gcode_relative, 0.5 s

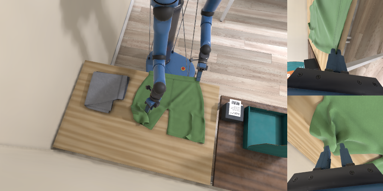R 414 -506 93, 14 -40 -90, -10 90 -42, 28. L 391 -53 13, 62 -60 -50, -36 35 -86, 3. Base. Camera 679 -681 1280, -29 15 -94, 51 86 -2

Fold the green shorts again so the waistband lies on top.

T1 G91 G1 X-8.3 Y-33.3 Z30.4 A4.1 B0.6 C19.1 S32.2
T2 G91 G1 X0.0 Y0.0 Z0.0 A0.0 B0.0 C0.0 S3.1
